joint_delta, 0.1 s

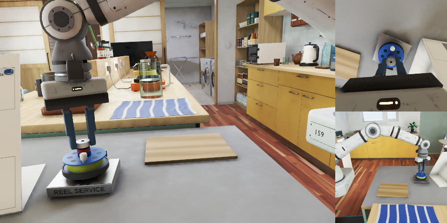R joints 0 56 57 0 67 72, 767 0 91, 0 0 -100, 95 30 0, 25. Torso joints 478. Base. Camera 685 478 255, -19 -95 -24, -98 20 -5

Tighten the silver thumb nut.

R499502495500503541475 B500500500
